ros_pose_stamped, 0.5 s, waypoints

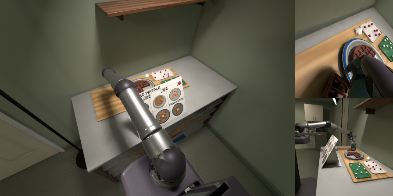R 774 -61 62, -2 8 -100, 24 -97 -8, 44, tips 15 7 124, 15 87 125, 6 44 74, -10 40 66, -22 39 60. Base. Camera 11 116 807, 56 -32 -76, -49 -87 0
pose: {position: {x: 0.7737, y: -0.0614, z: 0.0616}, orientation: {x: -0.992, y: -0.123, z: 0.005, w: 0.041}}
gripper: {position: 0.0437}
thumb: {thumb_x: 0.0149, thumb_y: 0.0066, thumb_z: 0.1244}
index: {index_x: 0.0151, index_y: 0.0866, index_z: 0.1255}
middle: {middle_x: 0.0064, middle_y: 0.0440, middle_z: 0.0743}
ring: {ring_x: -0.0097, ring_y: 0.0403, ring_z: 0.0661}
little: {little_x: -0.0215, little_y: 0.0394, little_z: 0.0598}
base: {forward: 0.0000, left: 0.0000, turn_left: 0.000}

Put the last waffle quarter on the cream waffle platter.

pose: {position: {x: 0.7738, y: -0.0599, z: 0.0370}, orientation: {x: -0.992, y: -0.123, z: 0.005, w: 0.041}}
gripper: {position: 0.0436}
thumb: {thumb_x: 0.0149, thumb_y: 0.0068, thumb_z: 0.1244}
index: {index_x: 0.0151, index_y: 0.0868, index_z: 0.1255}
middle: {middle_x: 0.0064, middle_y: 0.0441, middle_z: 0.0738}
ring: {ring_x: -0.0098, ring_y: 0.0403, ring_z: 0.0662}
little: {little_x: -0.0214, little_y: 0.0394, little_z: 0.0599}
base: {forward: 0.0001, left: 0.0002, turn_left: 0.000}
